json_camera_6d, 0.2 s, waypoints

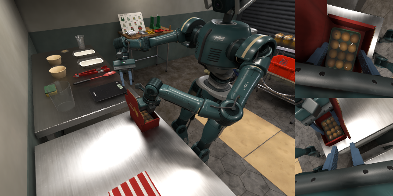R -106 -76 836, 15 99 5, -97 16 -19, 30. L -19 80 824, -22 61 76, 86 -25 45, 74. Base. Camera 606, 0 -80 -60
{"right": {"position": [-0.106, -0.076, 0.836], "rotation": [0.200, 0.020, -0.980, -0.968, 0.162, -0.194], "gripper": 0.030}, "left": {"position": [-0.019, 0.080, 0.824], "rotation": [-0.467, -0.751, 0.466, 0.856, -0.252, 0.452], "gripper": 0.074}, "base": [0.000, 0.000, 0.000]}

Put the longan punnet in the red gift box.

{"right": {"position": [-0.106, -0.076, 0.836], "rotation": [0.200, 0.020, -0.980, -0.968, 0.162, -0.194], "gripper": 0.030}, "left": {"position": [-0.014, 0.074, 0.814], "rotation": [-0.459, -0.757, 0.465, 0.853, -0.230, 0.468], "gripper": 0.090}, "base": [0.000, 0.000, 0.000]}
